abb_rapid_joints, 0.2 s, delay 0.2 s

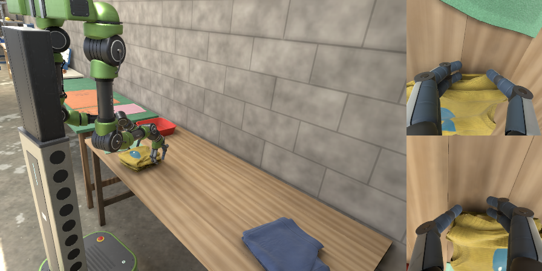R joints -20 -10 94 -16 -43 -160, 453 -116 61, 5 -4 -100, -99 -11 -5, 44, tips 0 -31 146, 12 30 147, -12 30 146. L joints -18 -12 96 -17 -44 -155, 441 129 61, 5 1 -100, 100 -3 5, 44, tips 0 31 145, 12 -30 147, -12 -30 146. Torso joints 788. Base. Camera -494 -1199 850, 72 57 -39, 64 -76 7
T_ROB_R: MoveAbsJ [-19.9,-10.0,94.0,-16.0,-43.4,-159.7], vmax, fine, tool0;
T_ROB_R: g_MoveTo 44.3;
T_ROB_R: Set_thumb [0.0,-31.2,145.8];
T_ROB_R: Set_index [11.5,30.5,147.0];
T_ROB_R: Set_middle [-11.5,29.9,146.4];
T_ROB_L: MoveAbsJ [-18.4,-12.4,96.1,-17.5,-43.5,-155.1], vmax, fine, tool0;
T_ROB_L: g_MoveTo 44.0;
T_ROB_L: Set_thumb [0.0,31.1,145.4];
T_ROB_L: Set_index [11.5,-30.2,146.6];
T_ROB_L: Set_middle [-11.5,-29.9,146.5];
Set_torso [788.1];
Set_base [0.0,0.0,0.0];

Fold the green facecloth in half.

T_ROB_R: MoveAbsJ [-20.7,-13.7,104.0,-16.8,-49.6,-156.0], vmax, fine, tool0;
T_ROB_R: g_MoveTo 43.2;
T_ROB_R: Set_thumb [0.0,-30.2,145.8];
T_ROB_R: Set_index [11.5,30.3,147.1];
T_ROB_R: Set_middle [-11.5,29.5,145.8];
T_ROB_L: MoveAbsJ [-18.1,-16.0,105.5,-16.9,-49.3,-154.2], vmax, fine, tool0;
T_ROB_L: g_MoveTo 42.9;
T_ROB_L: Set_thumb [0.0,30.1,145.4];
T_ROB_L: Set_index [11.5,-29.2,146.6];
T_ROB_L: Set_middle [-11.5,-28.9,146.5];
Set_base [0.0,0.1,0.0];
